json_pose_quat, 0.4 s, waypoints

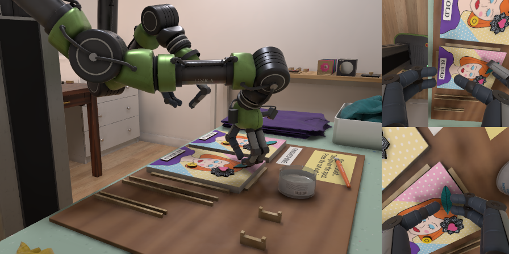R 541 139 814, 0 0 -100, 85 -52 0, 16, tips 0 -17 129, 12 16 132, -12 16 131. L 360 161 926, 0 0 -100, 100 1 0, 29, tips 0 23 129, 12 -22 130, -12 -22 130. Base. Camera 807 -587 1101, -48 84 -25, 87 50 0
{"right": {"position": [0.541, 0.139, 0.814], "rotation": [0.000, -0.873, -0.488, -0.002], "gripper": 0.016, "thumb": [0.000, -0.017, 0.129], "index": [0.012, 0.016, 0.132], "middle": [-0.012, 0.016, 0.131]}, "left": {"position": [0.360, 0.161, 0.926], "rotation": [0.000, -0.705, -0.709, -0.001], "gripper": 0.029, "thumb": [0.000, 0.023, 0.129], "index": [0.012, -0.022, 0.130], "middle": [-0.012, -0.022, 0.130]}, "base": [0.000, 0.000, 0.000]}

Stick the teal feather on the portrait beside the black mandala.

{"right": {"position": [0.521, 0.144, 0.806], "rotation": [0.000, -0.871, -0.491, -0.001], "gripper": 0.028, "thumb": [0.000, -0.023, 0.129], "index": [0.012, 0.022, 0.131], "middle": [-0.012, 0.023, 0.131]}, "left": {"position": [0.359, 0.160, 0.926], "rotation": [0.001, -0.705, -0.709, -0.002], "thumb": [0.000, 0.022, 0.129]}, "base": [0.000, 0.001, 0.000]}
